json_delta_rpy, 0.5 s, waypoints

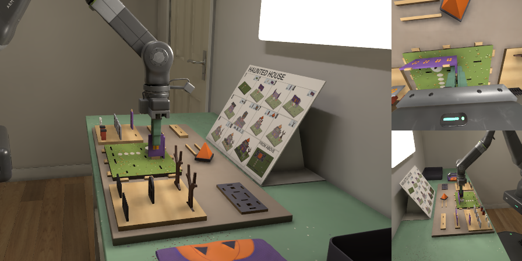R 522 -194 80, 0 0 -100, -17 -98 0, 4. Base. Camera 165 -1072 366, 46 85 -26, 88 -47 4

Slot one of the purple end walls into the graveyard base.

{"arm": {"position": {"x": -0.1, "y": -0.1, "z": -9.1}, "rotation": {"roll": 0.0, "pitch": -0.1, "yaw": 0.0}, "grip": 0.00}}
